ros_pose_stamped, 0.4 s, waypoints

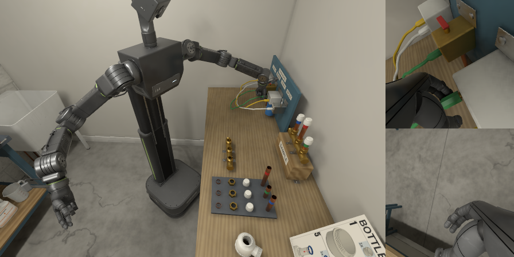R 306 -651 1117, 94 -10 -32, -34 -35 -88, 33, tips 13 16 104, 20 62 105, 6 62 105, -8 34 56, -18 33 50. L 429 634 990, 38 -17 -91, 60 -70 38, 21, tips 12 -23 104, 20 -56 105, 5 -56 105, -8 -34 55, -18 -33 50. Base. Camera 799 -543 1723, -51 55 -66, 76 65 -5
right_pose: {position: {x: 0.3061, y: -0.6511, z: 1.1165}, orientation: {x: -0.650, y: 0.488, z: -0.500, w: 0.298}}
right_gripper: {position: 0.0331}
right_thumb: {thumb_x: 0.0128, thumb_y: 0.0163, thumb_z: 0.1041}
right_index: {index_x: 0.0199, index_y: 0.0619, index_z: 0.1051}
right_middle: {middle_x: 0.0056, middle_y: 0.0620, middle_z: 0.1050}
right_ring: {ring_x: -0.0080, ring_y: 0.0340, ring_z: 0.0556}
right_little: {little_x: -0.0182, little_y: 0.0332, little_z: 0.0498}
left_pose: {position: {x: 0.4293, y: 0.6342, z: 0.9896}, orientation: {x: 0.910, y: 0.356, z: 0.152, w: 0.151}}
left_gripper: {position: 0.0206}
left_thumb: {thumb_x: 0.0124, thumb_y: -0.0227, thumb_z: 0.1042}
left_index: {index_x: 0.0200, index_y: -0.0559, index_z: 0.1053}
left_middle: {middle_x: 0.0051, middle_y: -0.0559, middle_z: 0.1054}
left_ring: {ring_x: -0.0079, ring_y: -0.0340, ring_z: 0.0551}
left_little: {little_x: -0.0181, little_y: -0.0330, little_z: 0.0498}
base: {forward: 0.0000, left: 0.0000, turn_left: 0.000}

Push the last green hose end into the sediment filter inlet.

right_pose: {position: {x: 0.3060, y: -0.6511, z: 1.1166}, orientation: {x: -0.650, y: 0.488, z: -0.500, w: 0.298}}
right_gripper: {position: 0.0333}
right_thumb: {thumb_x: 0.0126, thumb_y: 0.0157, thumb_z: 0.1041}
right_index: {index_x: 0.0200, index_y: 0.0624, index_z: 0.1052}
right_middle: {middle_x: 0.0057, middle_y: 0.0621, middle_z: 0.1049}
right_ring: {ring_x: -0.0086, ring_y: 0.0340, ring_z: 0.0569}
right_little: {little_x: -0.0181, little_y: 0.0332, little_z: 0.0498}
left_pose: {position: {x: 0.4291, y: 0.6341, z: 0.9898}, orientation: {x: 0.909, y: 0.356, z: 0.152, w: 0.151}}
left_gripper: {position: 0.0096}
left_thumb: {thumb_x: 0.0124, thumb_y: -0.0275, thumb_z: 0.1042}
left_index: {index_x: 0.0200, index_y: -0.0496, index_z: 0.1054}
left_middle: {middle_x: 0.0051, middle_y: -0.0486, middle_z: 0.1055}
left_ring: {ring_x: -0.0080, ring_y: -0.0342, ring_z: 0.0554}
left_little: {little_x: -0.0177, little_y: -0.0332, little_z: 0.0500}
base: {forward: 0.0001, left: 0.0002, turn_left: 0.000}
